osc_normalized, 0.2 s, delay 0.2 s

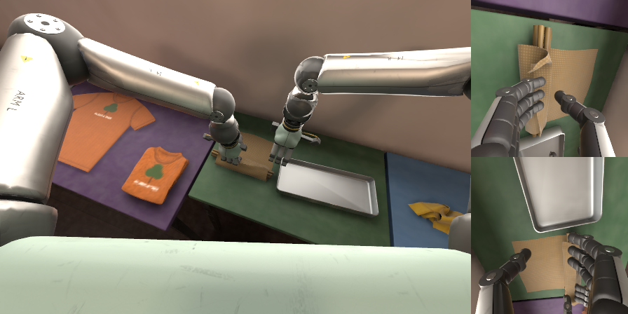R 494 -156 102, 0 1 -100, -93 37 0, 60, tips 0 -40 145, 23 38 146, 0 38 146, -23 38 147. L 503 12 77, 31 -12 -94, 88 -34 33, 15, tips 0 17 145, 23 -15 147, 0 -16 147, -23 -16 147. Base. Camera 125 1 657, 53 2 -85, 3 -100 0

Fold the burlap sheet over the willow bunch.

[0.004, -0.069, 0.007, 0.000, 0.000, 0.000, 0.04, 0.000, 0.000, 0.000, 0.000, 0.000, 0.000, 0.000, 0.000, 0.000, 0.000, 0.000, 0.000, -0.035, -0.047, -0.034, -0.035, -0.078, 0.000, 0.75, 0.000, 0.000, 0.000, 0.000, 0.000, 0.000, 0.000, 0.000, 0.000, 0.000, 0.000, 0.000, 0.000, 0.000, 0.000]
